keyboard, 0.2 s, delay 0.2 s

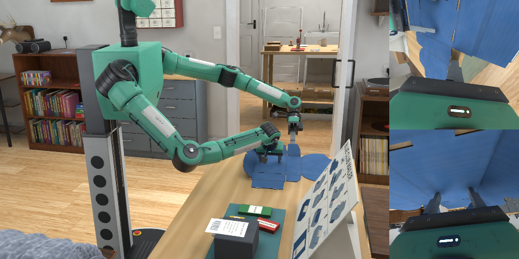R 308 715 1639, 14 81 58, -97 0 23, 70. L 433 692 1751, -16 73 -66, 17 68 71, 0. Base. Camera 1563, -1 32 95, 100 4 0

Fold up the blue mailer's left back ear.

L> a5 r1 s17 i7 l2
